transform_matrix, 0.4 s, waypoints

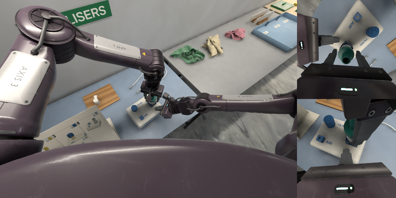R 403 -61 886, 29 59 -76, 90 -44 0, 0. L 443 -28 945, 0 0 -100, 32 95 0, 62. Base. Camera 118 -4 1526, 48 -1 -88, -2 -100 0
right matrix: 0.331 0.899 0.288 0.403 0.681 -0.439 0.586 -0.061 0.653 0.003 -0.757 0.886; gripper: 0.000
left matrix: -0.948 0.318 -0.002 0.443 0.318 0.948 0.001 -0.028 0.002 0.000 -1.000 0.945; gripper: 0.062
base: 0.000 0.000 0.000

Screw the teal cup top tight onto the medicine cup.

right matrix: 0.337 0.898 0.283 0.403 0.689 -0.440 0.576 -0.062 0.642 0.001 -0.767 0.876
left matrix: -0.876 -0.482 -0.003 0.444 -0.482 0.876 0.001 -0.030 0.002 0.002 -1.000 0.944
